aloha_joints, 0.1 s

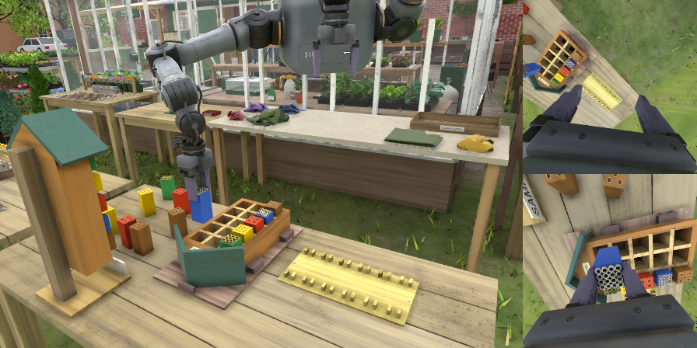R joints 54 69 -69 94 -78 -13 58, 425 -451 219, 0 0 -100, -80 60 0, 43. L joints 143 4 -109 117 -50 40 -152, 318 -40 527, 0 0 -100, 0 100 0, 94. Torso joints 735. Base. Camera 1383 -300 657, -93 3 -38, 5 100 -5
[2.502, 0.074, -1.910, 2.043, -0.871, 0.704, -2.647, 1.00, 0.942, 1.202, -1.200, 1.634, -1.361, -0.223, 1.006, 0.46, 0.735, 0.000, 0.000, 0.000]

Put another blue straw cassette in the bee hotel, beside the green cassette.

[2.500, 0.074, -1.911, 2.044, -0.870, 0.703, -2.646, 1.00, 1.065, 1.068, -1.340, 1.505, -1.332, -0.224, 1.004, 0.35, 0.735, 0.000, 0.000, 0.000]
